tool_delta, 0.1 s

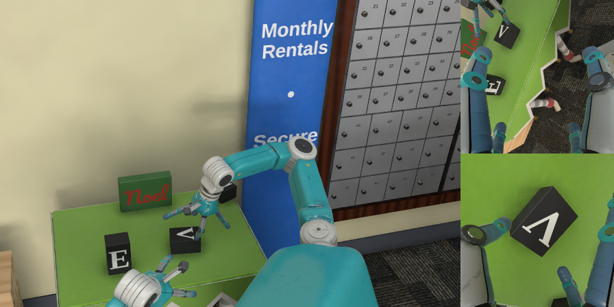R -57 1084 1342, -28 95 10, -12 -14 98, 83, tips 0 -48 123, 97 0 108, 0 48 123, -96 0 108. L -118 998 993, 17 67 72, 97 0 -23, 126, tips 0 73 123, 73 0 123, 0 -73 123, -73 0 123. Camera 1769, 2 53 85, 100 -4 0

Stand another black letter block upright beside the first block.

R499501504500499500501t500500500i500500500m500500500r500500500 L500500500
